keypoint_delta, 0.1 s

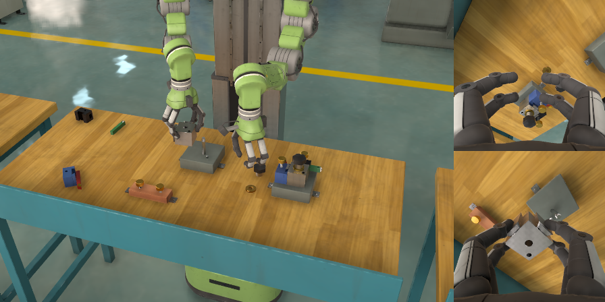R -147 821 1300, -1 100 0, 84 1 55, 47, tips 20 -32 146, 18 31 146, -18 34 146, -18 -36 146. L 48 818 1123, 0 100 0, -38 0 92, 33, tips 18 25 131, 18 -25 130, -18 -25 130, -18 25 130. Base. Camera 991, -1 57 82, 100 2 0

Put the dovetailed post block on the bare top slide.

R535501535513502513492500489t498534485i502452476m502450476r502550477 L500500501499500503502500495t500500500i500501500m500501500r500499500 B500500500
